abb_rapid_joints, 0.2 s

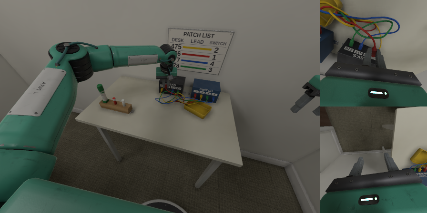R joints 130 69 -117 105 -74 97 -147, 519 -435 236, 0 0 -100, 0 100 0, 60. L joints 102 19 -106 72 -86 76 -117, 747 97 125, 22 4 -98, -18 98 0, 12. Torso joints 516. Camera 137 14 532, 71 14 -69, 19 -98 0
T_ROB_R: MoveAbsJ [130.3,69.2,-116.7,104.5,-74.4,97.5,-147.1], vmax, fine, tool0;
T_ROB_R: g_MoveTo 59.8;
T_ROB_L: MoveAbsJ [102.4,18.8,-106.0,71.6,-86.3,76.2,-117.5], vmax, fine, tool0;
T_ROB_L: g_MoveTo 12.4;
Set_torso [516.3];

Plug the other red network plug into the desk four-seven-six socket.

T_ROB_L: MoveAbsJ [99.5,18.1,-105.5,67.6,-87.0,72.6,-131.8], vmax, fine, tool0;
T_ROB_L: g_MoveTo 0.0;
